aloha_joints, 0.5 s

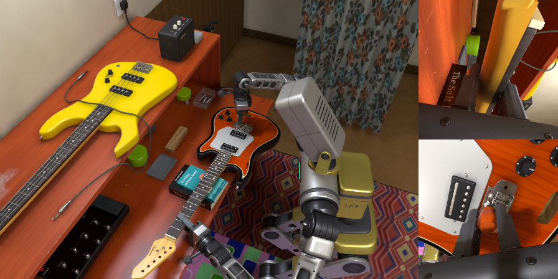R joints 44 78 -25 114 -87 109 -162, 355 -380 114, 2 6 -100, 23 -97 -5, 20. L joints 17 51 -34 114 -136 6 94, 518 145 85, 78 -63 -1, -3 -5 100, 22. Torso joints 220. Base. Camera 263 916 1368, 12 -67 -73, -99 -15 -3
[0.305, 0.891, -0.587, 1.991, -2.371, 0.111, 1.649, 0.20, 0.768, 1.366, -0.433, 1.993, -1.526, 1.899, -2.822, 0.18, 0.220, 0.000, 0.000, 0.000]

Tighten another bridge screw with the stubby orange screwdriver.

[0.303, 0.891, -0.594, 1.984, -2.369, 0.100, 1.648, 0.00, 0.770, 1.363, -0.433, 1.992, -1.529, 1.905, -2.926, 0.09, 0.220, 0.000, 0.000, 0.000]
